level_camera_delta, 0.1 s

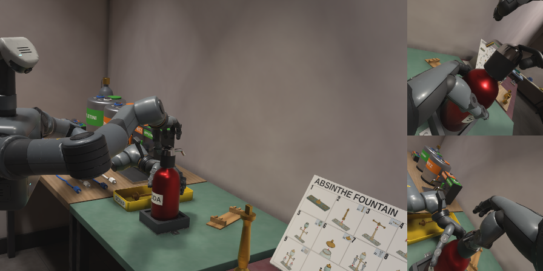R -102 400 1494, 10 93 36, 27 -38 88, 70, tips 15 8 124, 28 94 126, 6 96 125, -17 94 121. L -83 535 1478, 14 31 -94, -99 1 -15, 87, tips 16 6 123, 28 -97 125, 6 -97 125, -17 -97 122. Base. Camera 681, 2 24 97, 100 -7 0

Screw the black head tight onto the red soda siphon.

R499501500499500501488t503510500i500495500m500496500r500497500 L500501499500500500485t503463502i500522501m499516499r499507501 B500500500
